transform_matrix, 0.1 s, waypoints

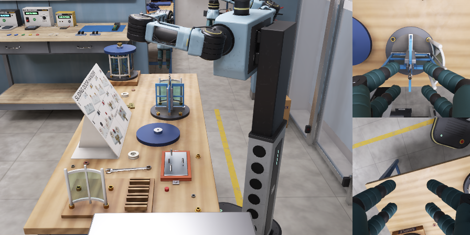R 366 -410 321, 2 2 -100, -26 96 1, 40, tips 19 -28 131, 19 28 131, -19 28 131, -19 -29 131. L 419 3 249, 1 1 -100, 48 -87 0, 30, tips 19 23 131, 19 -23 131, -19 -23 131, -19 23 131. Base. Camera -458 1372 755, 46 -77 -44, -86 -51 -1
right matrix: -0.964 -0.264 0.017 0.366 -0.264 0.964 0.017 -0.410 -0.021 0.011 -1.000 0.321; gripper: 0.040; thumb: 0.019 -0.028 0.131; index: 0.019 0.028 0.131; middle: -0.019 0.028 0.131; ring: -0.019 -0.029 0.131
left matrix: 0.874 0.485 0.014 0.419 0.485 -0.875 0.009 0.003 0.017 -0.001 -1.000 0.249; gripper: 0.030; thumb: 0.019 0.023 0.131; index: 0.019 -0.023 0.131; middle: -0.019 -0.023 0.131; ring: -0.019 0.023 0.131
base: 0.000 0.000 0.000

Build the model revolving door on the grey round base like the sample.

right matrix: -0.962 -0.271 0.018 0.366 -0.271 0.963 0.014 -0.410 -0.021 0.009 -1.000 0.321; index: 0.019 0.029 0.131; middle: -0.019 0.029 0.131
left matrix: 0.874 0.485 0.005 0.391 0.485 -0.874 0.016 0.117 0.012 -0.012 -1.000 0.243; gripper: 0.031; index: 0.019 -0.024 0.131
